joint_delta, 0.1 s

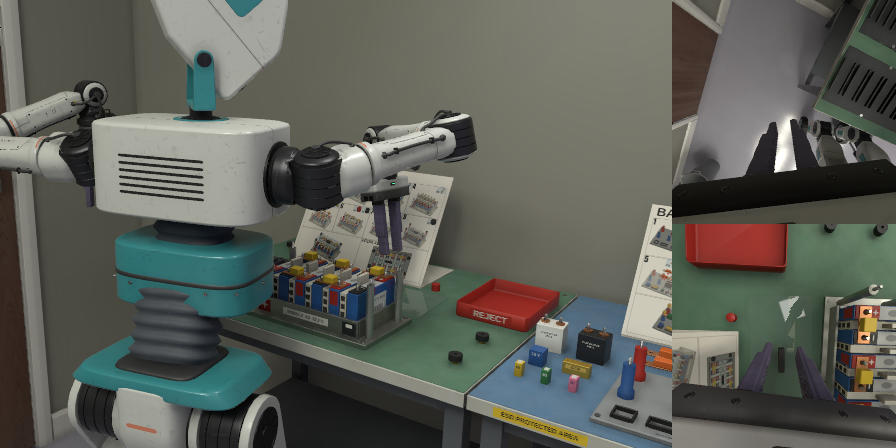R joints 104 40 -108 90 -82 92 -20, 488 -258 947, -8 -17 -98, -93 36 1, 40. L joints 123 95 -100 122 -80 110 47, 300 431 1028, 0 0 -100, 30 -95 0, 22. Torso joints 359. Base. Camera -1064 -678 1399, 91 33 -24, 35 -94 3

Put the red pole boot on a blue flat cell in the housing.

R486516492416495457398500 L501499501499501502501500 T499 B500500500
